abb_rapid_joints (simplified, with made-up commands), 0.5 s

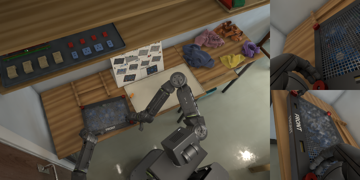R joints 112 30 -129 132 42 -55 100, 423 -50 53, -1 0 -100, 93 38 -1, 35, tips 13 16 105, 20 63 105, 5 63 106, -8 34 53, -19 34 48. L joints 100 54 -116 107 56 -51 66, 559 226 52, -2 0 -100, -100 6 2, 35, tips 12 -16 104, 20 -63 106, 5 -63 105, -9 -34 53, -18 -33 49. Torso joints 603. Base. Camera 126 281 1362, 31 -35 -88, -70 -71 4
T_ROB_R: MoveAbsJ [112.2,30.0,-129.0,131.6,42.4,-54.8,99.6], v10, fine, tool0;
T_ROB_R: g_MoveTo 34.8;
T_ROB_R: Set_thumb [12.8,15.8,104.5];
T_ROB_R: Set_index [20.3,62.9,105.4];
T_ROB_R: Set_middle [5.2,63.4,105.6];
T_ROB_R: Set_ring [-8.2,34.2,53.2];
T_ROB_R: Set_little [-18.6,33.6,48.2];
T_ROB_L: MoveAbsJ [100.1,53.9,-116.0,107.3,56.1,-51.1,66.0], v10, fine, tool0;
T_ROB_L: g_MoveTo 35.1;
T_ROB_L: Set_thumb [12.5,-15.7,104.4];
T_ROB_L: Set_index [19.7,-63.4,105.8];
T_ROB_L: Set_middle [5.3,-63.2,105.2];
T_ROB_L: Set_ring [-8.8,-34.4,53.0];
T_ROB_L: Set_little [-18.0,-32.6,49.0];
Set_torso [603.2];
Set_base [0.0,0.0,0.0];

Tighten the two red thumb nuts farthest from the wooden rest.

T_ROB_R: MoveAbsJ [113.0,37.7,-131.7,122.9,71.4,-22.9,29.7], v80, fine, tool0;
T_ROB_R: g_MoveTo 35.0;
T_ROB_R: Set_thumb [12.9,15.7,104.5];
T_ROB_R: Set_index [20.3,63.0,105.4];
T_ROB_R: Set_middle [5.2,63.9,105.0];
T_ROB_R: Set_ring [-8.2,34.2,55.2];
T_ROB_R: Set_little [-17.6,32.5,49.8];
T_ROB_L: MoveAbsJ [104.3,37.2,-122.1,101.4,62.4,-80.3,118.8], v150, fine, tool0;
T_ROB_L: g_MoveTo 35.3;
T_ROB_L: Set_thumb [12.6,-15.8,104.4];
T_ROB_L: Set_index [19.9,-64.2,105.7];
T_ROB_L: Set_middle [5.3,-63.5,105.1];
T_ROB_L: Set_ring [-8.8,-34.4,54.7];
T_ROB_L: Set_little [-17.6,-32.6,49.3];
Set_base [-0.1,0.0,0.0];
